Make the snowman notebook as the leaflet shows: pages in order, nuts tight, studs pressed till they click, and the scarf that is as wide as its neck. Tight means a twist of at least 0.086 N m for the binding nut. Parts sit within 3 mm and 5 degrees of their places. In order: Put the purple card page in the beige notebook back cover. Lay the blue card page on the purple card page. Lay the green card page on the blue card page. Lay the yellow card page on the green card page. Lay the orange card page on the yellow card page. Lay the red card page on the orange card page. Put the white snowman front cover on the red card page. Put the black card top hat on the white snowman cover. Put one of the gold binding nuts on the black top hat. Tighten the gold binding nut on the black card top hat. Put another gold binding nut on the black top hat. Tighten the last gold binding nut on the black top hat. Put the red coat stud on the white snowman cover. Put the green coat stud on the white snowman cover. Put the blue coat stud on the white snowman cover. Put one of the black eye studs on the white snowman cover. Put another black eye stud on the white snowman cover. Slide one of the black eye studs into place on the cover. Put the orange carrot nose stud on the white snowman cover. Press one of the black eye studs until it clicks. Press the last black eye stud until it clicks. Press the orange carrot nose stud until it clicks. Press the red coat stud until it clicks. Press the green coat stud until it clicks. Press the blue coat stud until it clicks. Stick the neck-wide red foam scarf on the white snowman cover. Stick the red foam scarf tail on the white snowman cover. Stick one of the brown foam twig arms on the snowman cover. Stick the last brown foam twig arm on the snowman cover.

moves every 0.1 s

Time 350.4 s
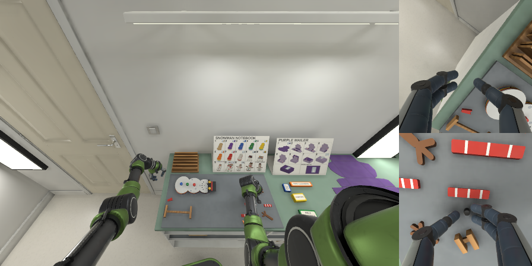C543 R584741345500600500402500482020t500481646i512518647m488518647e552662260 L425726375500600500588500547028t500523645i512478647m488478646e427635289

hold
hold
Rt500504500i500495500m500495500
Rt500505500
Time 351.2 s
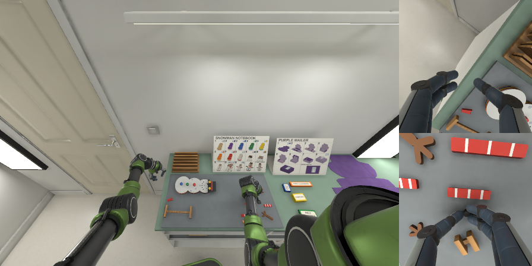C543 R584741345500600500402500482005t500488646i512510647m488510647e552662260 L425726375500600500588500547028t500523645i512478647m488478646e427635290

Rt500505500i500494500m500494500
Rt500503499i500498499m500498499
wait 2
R500497499m500498499
R499492499i500498499
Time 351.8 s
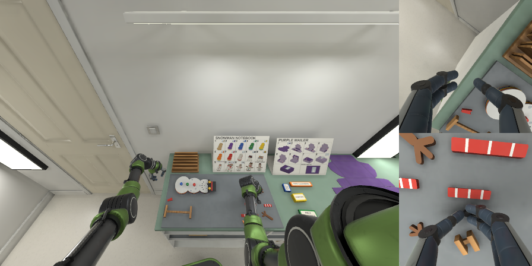C543 R584741345501600500402500482003t500489646i512509647m488509647e552662260 L425726375500600500588500547028t500523645i512478647m488478646e427635289

R499488499
R500486499
R500489499
hold
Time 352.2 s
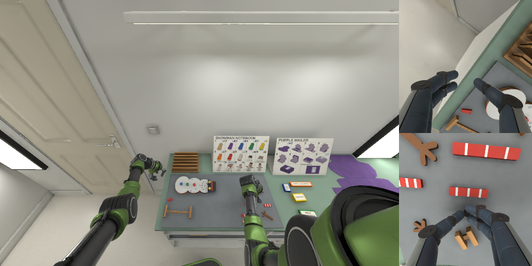C543 R584738345501600500402501482003t500489646i512509647m488509647e552662259 L425726375500600500588500547028t500523645i512478647m488478646e427635289

hold
hold
hold
R495493500500499500500
R488487501500497500500
